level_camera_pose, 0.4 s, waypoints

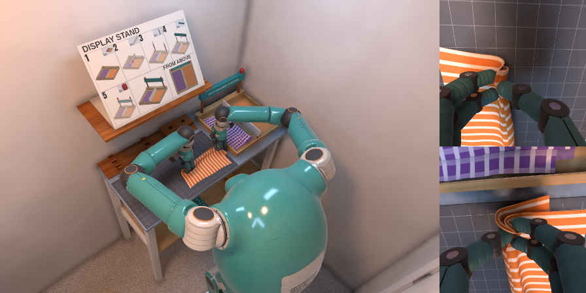R 90 1230 1005, -3 100 4, 65 5 -76, 0, tips 0 -8 143, 12 7 145, -12 4 145. L -62 1229 876, -3 100 4, -64 -5 76, 0, tips 0 -8 141, 12 -25 146, -12 -23 146. Base. Camera 1270, 7 77 63, 100 -8 0
R523808501497600504565505424000t500500500i500500500m500500500 L485807469497600504436495576000t500500500i500500500m500500500 B500500500

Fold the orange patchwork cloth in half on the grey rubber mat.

R517812508497600504565505424000t500517491i500486494m500485493 L479812475496600505436494576000t500488492i500513496m500515495
